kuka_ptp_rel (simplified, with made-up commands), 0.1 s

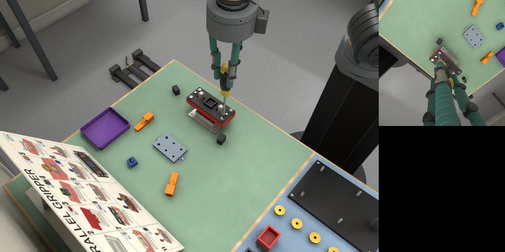R joints 4 49 11 116 -16 63 -159, 397 -243 241, 1 1 -100, 100 -3 1, 31. Torso joints 754. Base. Camera 840 80 809, -40 -41 -82, -69 73 -3

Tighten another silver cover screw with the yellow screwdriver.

PTP_REL {A1 -1.29, A2 1.50, A3 0.62, A4 -0.72, A5 -0.19, A6 0.08, A7 12.21}
GRIP(22.1)
